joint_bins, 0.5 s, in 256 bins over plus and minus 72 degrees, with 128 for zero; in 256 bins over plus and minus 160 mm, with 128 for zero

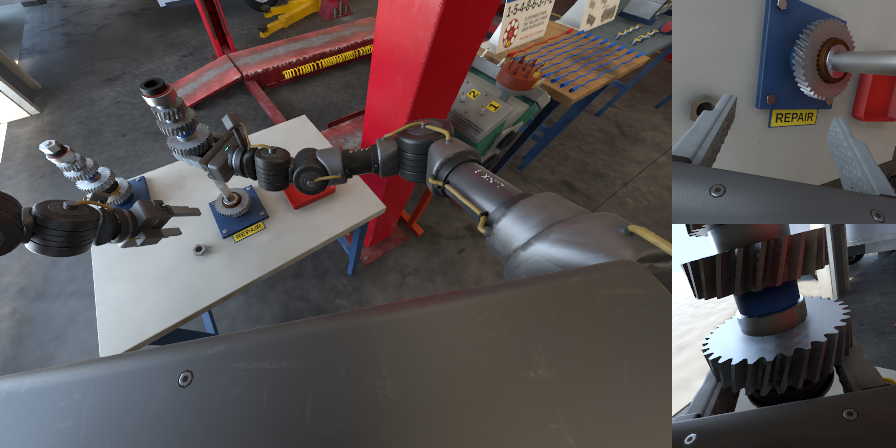R joints 72 2 -99 88 19 -25 -110, 578 240 263, 50 87 1, 87 -50 0, 63. L joints 100 72 -120 130 -34 -18 -23, 469 315 124, 46 -39 -80, 23 -82 53, 75. Torso joints 734. Base. Camera 119 -10 612, 49 -9 -87, -17 -98 0

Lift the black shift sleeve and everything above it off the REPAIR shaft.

132 134 130 128 124 133 134 123 116 138 127 129 161 130 34 174 128 128 128 128
